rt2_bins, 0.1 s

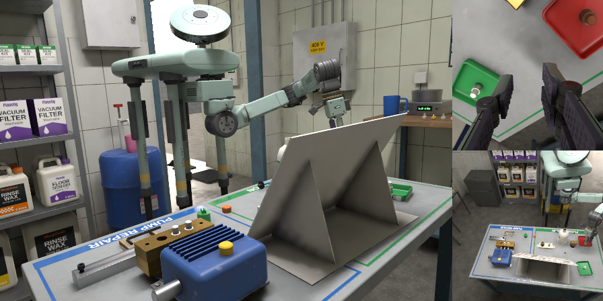R 704 48 147, 20 3 -98, -52 85 -8, 30. Base. Camera 1055 -1036 361, -60 77 -20, 79 61 -6

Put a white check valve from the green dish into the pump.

0 143 123 122 128 135 121 191 128 128 128
